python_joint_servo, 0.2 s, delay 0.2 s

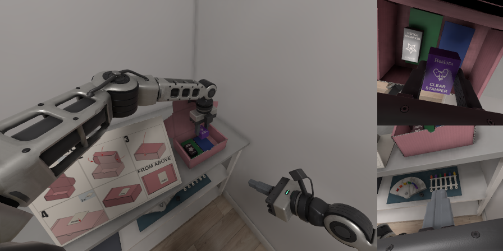R joints -22 58 -14 128 59 -29 -19, 352 -177 91, 55 61 -57, 74 -67 0, 0. L joints 89 3 -109 51 102 -75 90, 553 28 127, 0 0 -100, 68 -73 0, 41. Torso joints 464. Base. Head 10 42. Camera 122 15 544, 73 13 -67, 17 -98 0
right.servo_j([-0.376, 1.007, -0.236, 2.240, 1.024, -0.515, -0.332])
right.gripper.move(0.000)
left.servo_j([1.555, 0.046, -1.901, 0.883, 1.777, -1.309, 1.565])
left.gripper.move(0.041)
torso.move(0.464)
base.move(0.000, 0.000, 0.000)
head.move(0.176, 0.733)

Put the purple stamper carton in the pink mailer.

right.servo_j([-0.378, 1.009, -0.234, 2.242, 1.025, -0.514, -0.331])
left.servo_j([1.499, 0.012, -1.960, 0.821, 1.791, -1.238, 1.541])
left.gripper.move(0.031)
head.move(0.173, 0.732)
